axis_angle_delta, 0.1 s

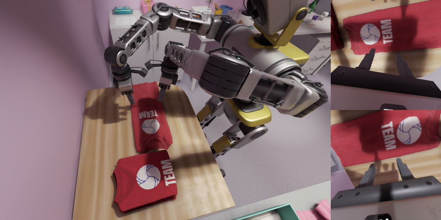R 520 -99 940, -14 0 -99, 6 100 -1, 55. L 387 -71 947, 23 8 -97, -40 -90 -18, 55. Base. Camera 532 403 1455, -21 -59 -78, -96 28 5

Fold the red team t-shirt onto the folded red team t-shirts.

right position: 0.0 0.1 -1.4
left position: -0.4 -0.9 -1.7; rotation: -0.34 0.35 0.87 8.6
base: 0.0 0.0 0.0
